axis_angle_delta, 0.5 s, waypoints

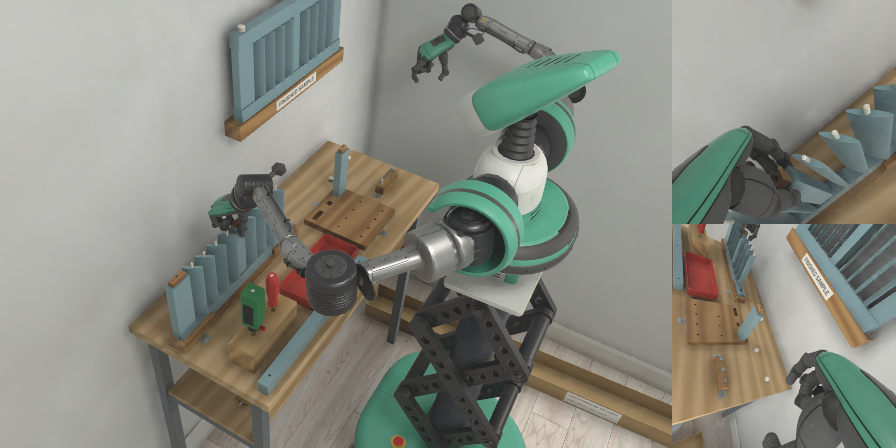R 399 -480 317, 1 0 -100, 70 71 0, 41, tips 16 9 116, 15 85 118, 6 43 74, -9 40 66, -21 39 59. L 567 261 196, -8 -4 -100, -99 12 8, 15, tips 16 -30 126, 23 -62 124, 2 -60 123, -10 -40 67, -22 -39 60. Base. Camera -171 1174 1291, 33 -66 -68, -86 -50 6

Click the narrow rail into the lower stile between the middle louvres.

right position: 0.2 0.0 0.0; rotation: -0.27 0.96 -0.01 0.1; gripper: 4.0; thumb: 0.0 0.0 0.0; middle: 0.0 0.0 0.0; ring: 0.0 0.0 0.0; little: 0.0 0.0 0.0
left position: -0.1 0.0 0.5; rotation: 0.18 0.97 -0.18 0.7; gripper: 0.1; thumb: 0.4 -3.7 -1.5; index: -0.2 1.6 -0.6; middle: 0.2 1.4 -0.6; ring: 0.0 0.0 0.0; little: 0.0 0.0 0.0
base: 0.0 0.0 0.0
